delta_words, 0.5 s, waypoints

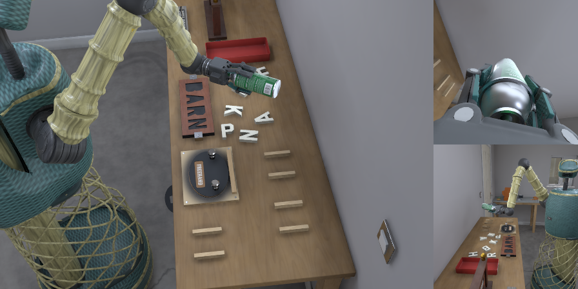R 65 1151 1250, 89 0 -46, 1 -100 0, 64. Camera 1470, -3 77 64, 100 4 0

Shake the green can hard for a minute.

R left 147 up 2 away 72 tipaway 0 close 10
